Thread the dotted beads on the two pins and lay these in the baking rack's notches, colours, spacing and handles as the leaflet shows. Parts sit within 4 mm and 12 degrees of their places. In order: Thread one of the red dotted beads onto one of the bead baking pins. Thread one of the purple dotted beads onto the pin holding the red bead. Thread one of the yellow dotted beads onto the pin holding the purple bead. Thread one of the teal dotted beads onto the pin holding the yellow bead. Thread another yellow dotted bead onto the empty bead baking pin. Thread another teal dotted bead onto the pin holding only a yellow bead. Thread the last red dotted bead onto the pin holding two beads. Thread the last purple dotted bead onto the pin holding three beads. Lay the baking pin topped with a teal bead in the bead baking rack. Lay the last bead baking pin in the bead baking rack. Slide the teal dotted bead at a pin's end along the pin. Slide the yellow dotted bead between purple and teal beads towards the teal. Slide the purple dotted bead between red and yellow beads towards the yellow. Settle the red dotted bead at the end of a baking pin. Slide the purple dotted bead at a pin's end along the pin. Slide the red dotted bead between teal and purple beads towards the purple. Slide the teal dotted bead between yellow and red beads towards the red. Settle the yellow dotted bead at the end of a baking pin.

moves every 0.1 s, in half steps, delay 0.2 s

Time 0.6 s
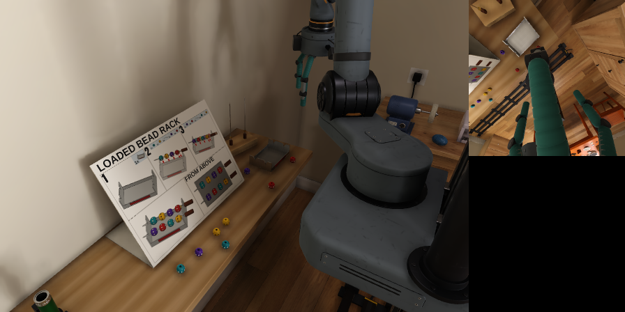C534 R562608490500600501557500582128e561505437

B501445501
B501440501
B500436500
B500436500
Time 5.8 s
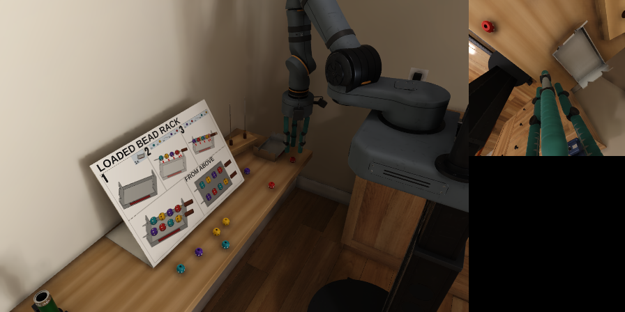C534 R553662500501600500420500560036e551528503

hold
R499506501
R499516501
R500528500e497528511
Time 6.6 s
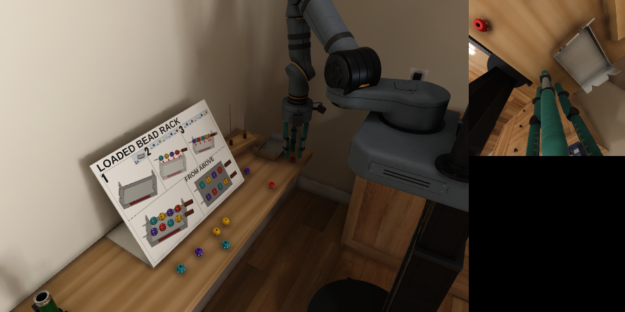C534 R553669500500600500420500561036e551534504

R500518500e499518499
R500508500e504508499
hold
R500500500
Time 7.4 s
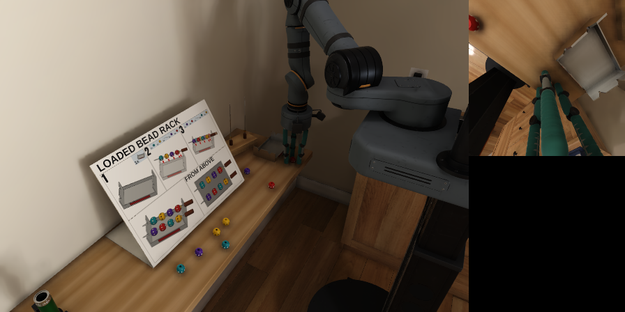C534 R553674500501600500420500561036e551540504

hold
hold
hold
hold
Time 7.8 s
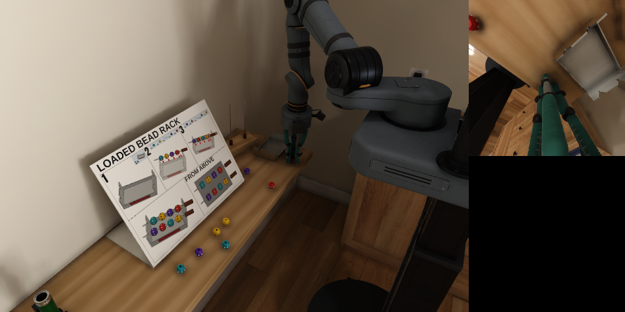C534 R553674500500600500420500561020e551540504

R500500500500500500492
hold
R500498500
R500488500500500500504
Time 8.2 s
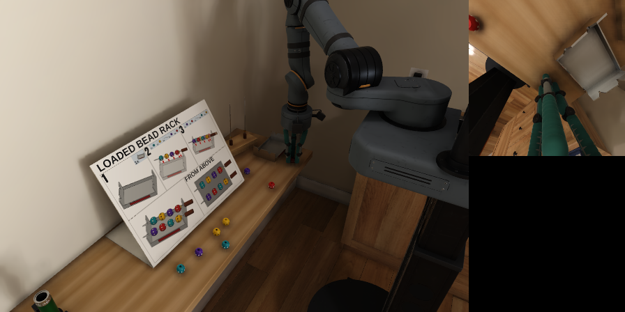C534 R553674500501600500420500561020e551540504

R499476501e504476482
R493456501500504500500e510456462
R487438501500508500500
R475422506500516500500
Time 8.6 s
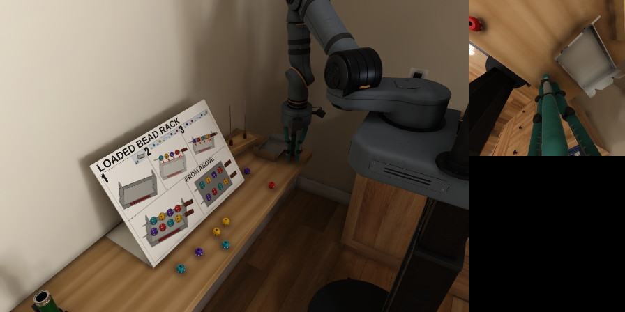C534 R553670500500600500421500561019e552538503

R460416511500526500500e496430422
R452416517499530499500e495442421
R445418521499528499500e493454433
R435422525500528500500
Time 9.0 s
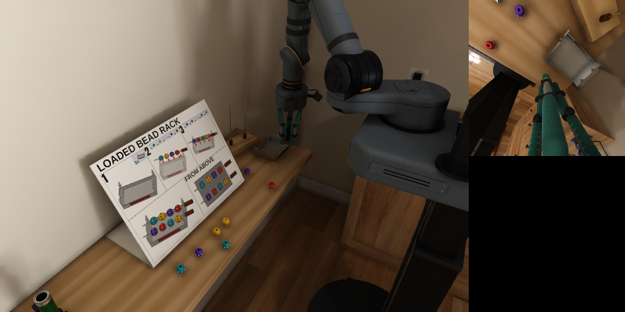C534 R546653502500600501430499572019e552523489

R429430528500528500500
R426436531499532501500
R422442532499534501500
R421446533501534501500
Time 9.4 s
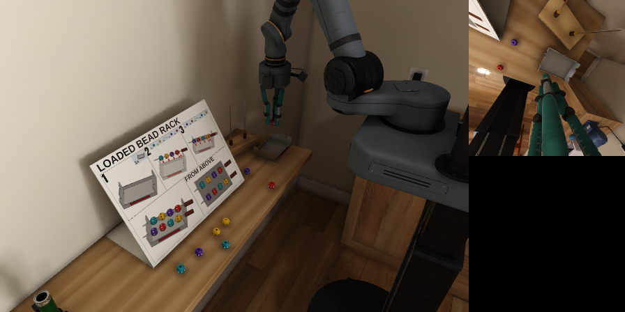C534 R532636507501600500447500585019e550515476

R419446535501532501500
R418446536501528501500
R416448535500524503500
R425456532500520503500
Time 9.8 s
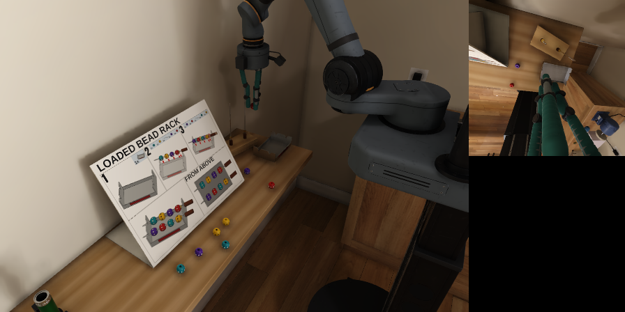C534 R515624514501600500469500595019e546515475

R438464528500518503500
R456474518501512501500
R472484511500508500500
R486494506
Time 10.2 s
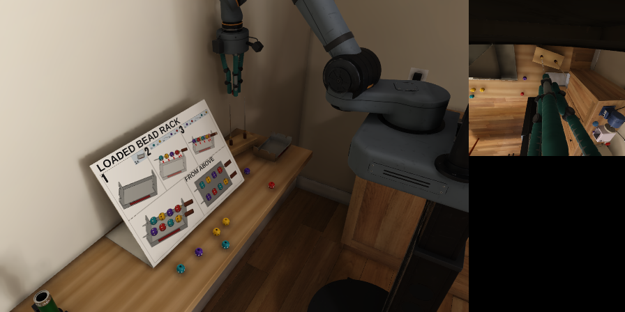C534 R501615520500600500483500599019e539519479

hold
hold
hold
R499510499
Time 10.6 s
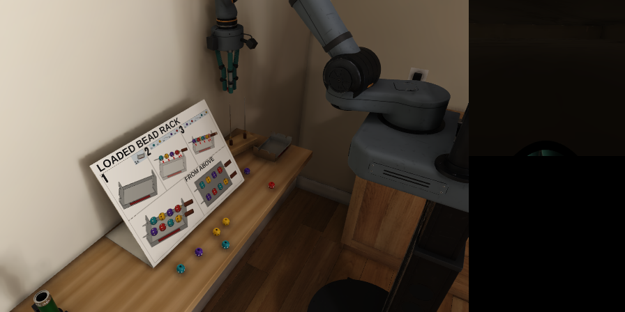C534 R498613521501600500485500599019e537521481

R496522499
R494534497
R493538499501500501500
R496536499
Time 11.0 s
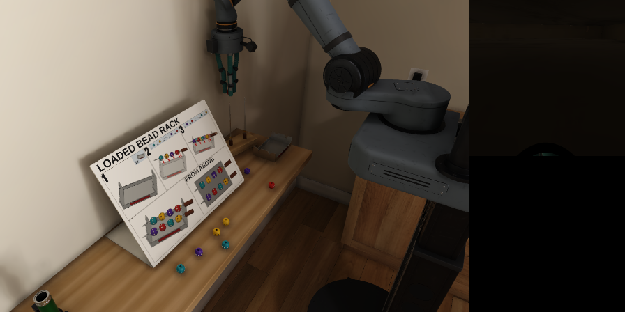C534 R498617521501600500485500599019e537522481

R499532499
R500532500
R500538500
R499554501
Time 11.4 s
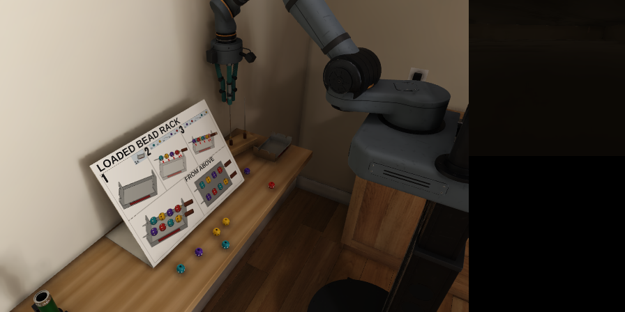C534 R497624521500600500485500599019e535524482

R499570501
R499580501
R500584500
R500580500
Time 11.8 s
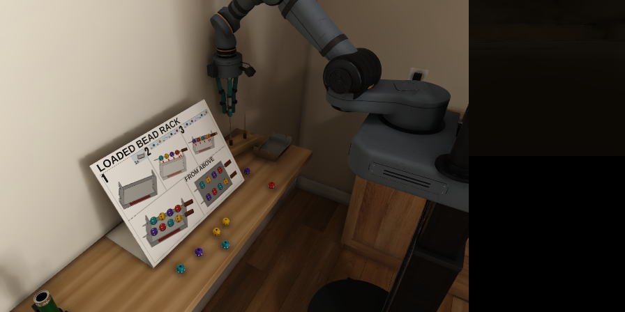C534 R497637521500600500485500599019e532529484

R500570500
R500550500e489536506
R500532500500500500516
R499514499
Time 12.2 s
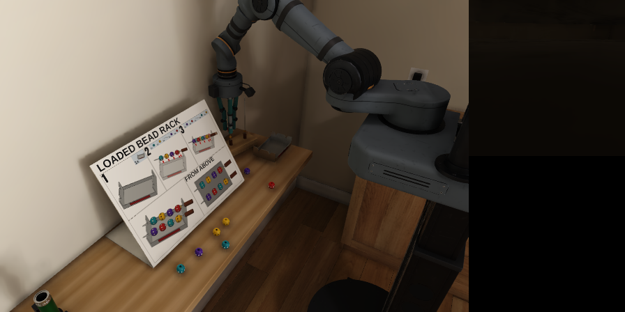C534 R497654521501600500485500599019e528539488

hold
hold
hold
hold
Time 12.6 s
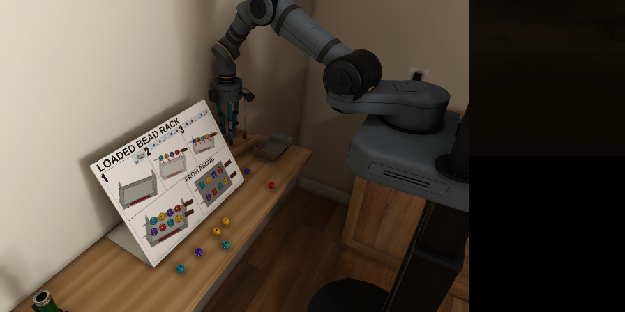C534 R497657521501600500485500599035e527542489

hold
hold
hold
hold
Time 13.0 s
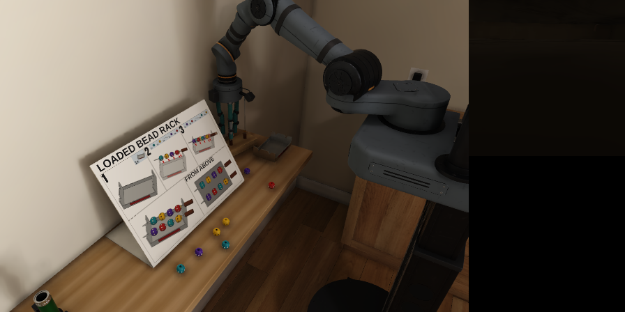C534 R497657521501600500485500599036e527542489

hold
R500498500
R500488500
R501474501
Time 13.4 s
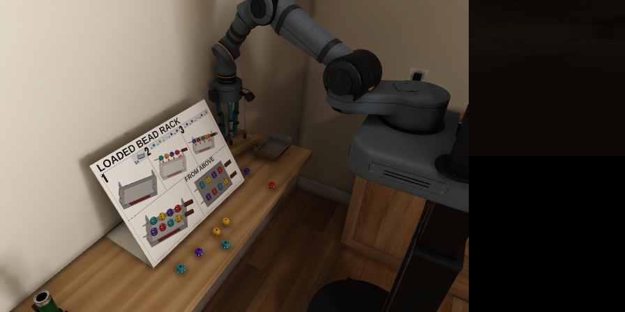C534 R497657521501600500485500599036e527542489

R501450501
R501428499
R501408499
R501396499
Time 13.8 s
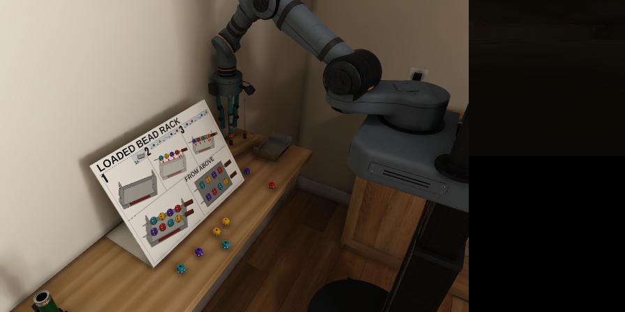C534 R497649521500600500485500599036e528538487

R503392494
R504402484
R509450455
R516502425
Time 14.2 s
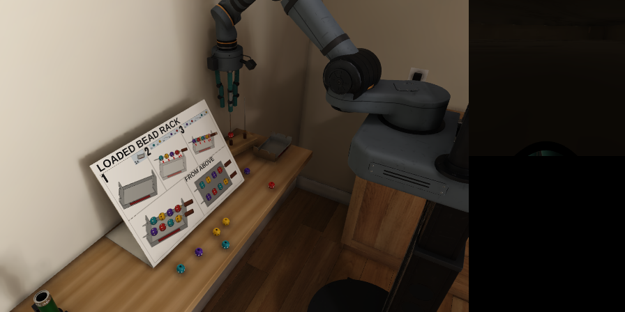C534 R497626520500600501485499599036e534526482

R522546417
R524570425500500500500
R526584435
R526588444
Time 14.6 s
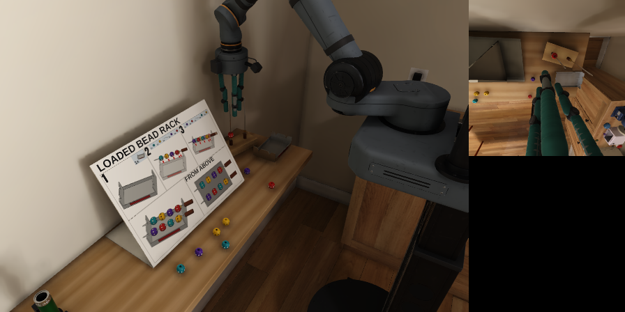C534 R501629505500600500485500599036e536520473

R527590445e479534487
R526588449
R523580452500498500500
R521568462
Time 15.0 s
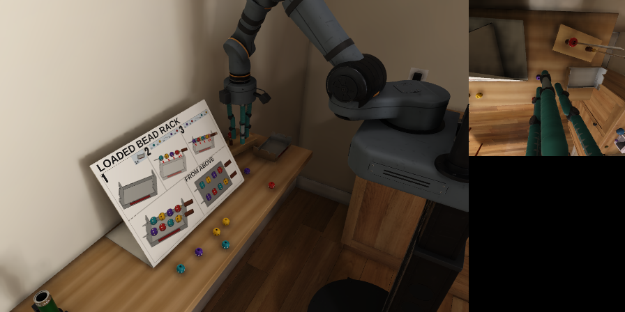C534 R507648493500600500486500599036e533524469

R514548475
R510530485
R503512492
R503504497
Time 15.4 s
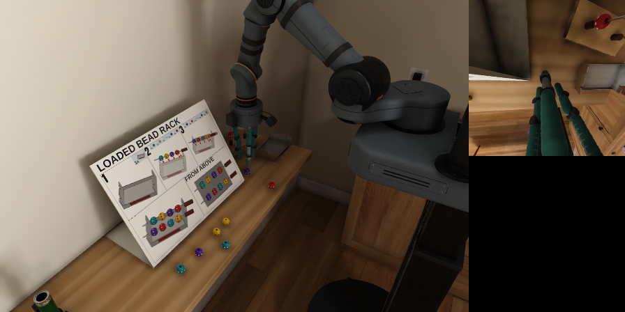C534 R511662486500600500485500599036e528532469

hold
hold
R497510500
R496524499
